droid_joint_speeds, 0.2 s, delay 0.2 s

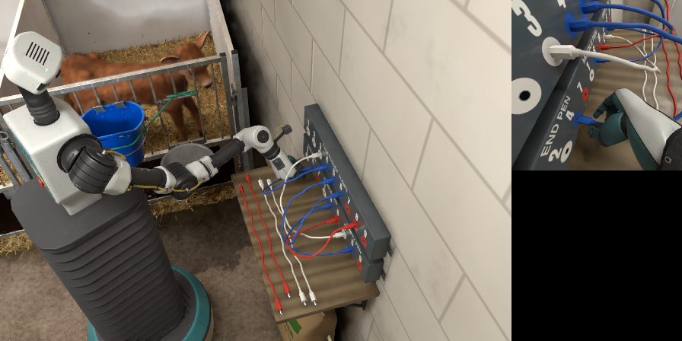R joints 39 -3 54 -39 -74 142, 652 -308 78, 71 -5 -70, -40 -85 -34, 8, tips 15 31 124, 15 64 126, 7 45 65, -10 41 58, -22 41 52. Torso joints 427. Base. Camera -161 -1123 1350, 40 54 -74, 76 -64 -5

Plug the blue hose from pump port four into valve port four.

[-0.01, 0.00, 0.01, 0.00, 0.00, 0.00, 0.96, -0.001, 0.021, 0.000, 0.000, -0.023, 0.000, 0.004, 0.001, 0.011, 0.000, 0.003, 0.015, 0.004, -0.009, 0.018, 0.000, 0.000, 0.000, 0.00]
